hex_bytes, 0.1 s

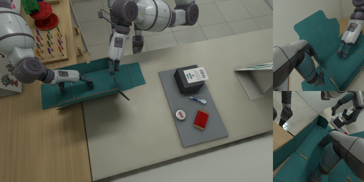R -283 792 361, 6 99 -12, 95 -2 32, 119, tips 23 -13 151, 29 123 155, 6 130 154. L -85 681 431, -14 99 -8, 4 9 100, 38, tips 22 -17 146, 22 -98 145, 8 -54 93. Base. Camera 1633, 4 92 40, 100 -4 0

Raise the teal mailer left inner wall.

80080080080080080020680080080080080080080080080078483C7EB7FF7FE8E7BCE7FB7E283A80784A7EE8008007F2800800800
